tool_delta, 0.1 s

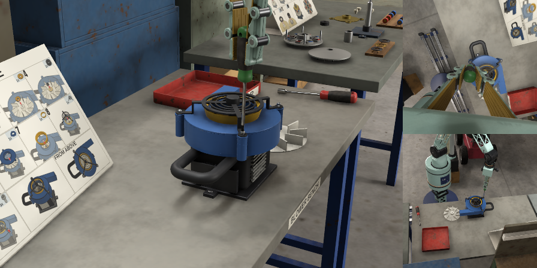R 81 288 1039, 0 100 1, -60 -1 80, 30. Base. Camera 603, 0 40 92, 100 0 0

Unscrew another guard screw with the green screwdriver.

R499500501501501458470 B500500500
